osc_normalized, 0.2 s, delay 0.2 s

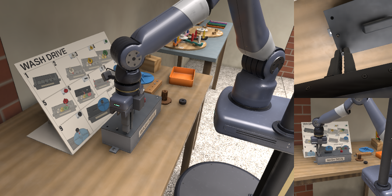R 395 411 93, 0 0 -100, 0 -100 0, 8. Base. Camera 154 855 493, 33 -79 -51, -91 -41 4

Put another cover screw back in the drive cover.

[0.003, 0.004, -0.018, 0.000, 0.000, 0.000, 0.99, 0.000, 0.000, 0.000]
